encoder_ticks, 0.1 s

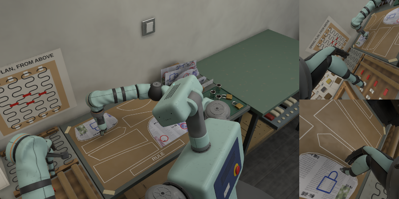R joints 104 28 -72 55 129 -107 -66, 644 -40 850, 48 -22 -85, -71 48 -52, 18, tips 12 24 104, 18 55 106, 3 55 105. L joints 104 102 -45 100 154 -106 29, 466 330 1141, 0 0 -100, -77 64 0, 81, tips 13 10 103, 18 -89 104, 3 -90 105. Torso joints 129. Base. Camera -69 554 1800, 43 -63 -65, -84 -54 -3
3235,2367,1231,2679,3520,836,1298,18,12,24,104,18,55,106,3,55,105,3236,3210,1534,3183,3798,843,2380,81,13,10,103,18,-89,104,3,-90,105,129,0,0,2048

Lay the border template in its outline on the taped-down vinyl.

3253,2455,1227,2749,3594,816,1421,18,13,24,104,18,55,106,3,54,105,3235,3208,1533,3185,3796,845,2381,81,13,10,103,18,-89,104,3,-90,105,130,0,0,2048
